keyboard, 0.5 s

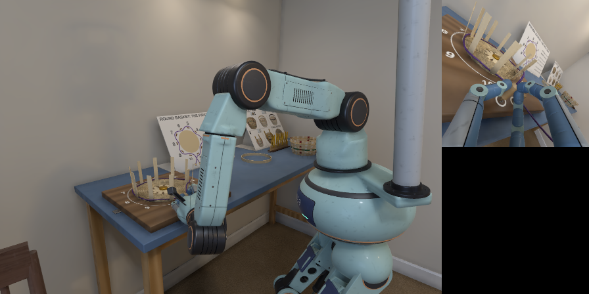R -107 333 733, -29 2 96, 94 -20 29, 7, tips 0 -15 147, 7 7 144, -4 9 143. Base. Camera 1198, 0 23 97, 100 0 0

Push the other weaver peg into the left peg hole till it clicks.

> z14
